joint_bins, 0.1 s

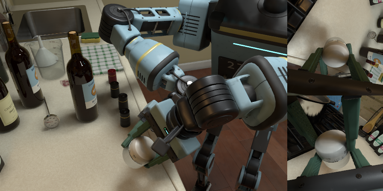R joints -49 147 66 115 22 -83 -108, 631 -169 109, 93 -17 -32, 5 -82 57, 61. L joints 131 -10 -105 35 -43 66 20, 630 -146 140, 5 -57 -82, -34 -78 52, 61. Torso joints 402. Camera 957 38 574, -69 -40 -61, -50 87 0

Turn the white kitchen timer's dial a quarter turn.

128 128 128 128 128 128 128 136 127 128 133 128 122 130 90 118 128
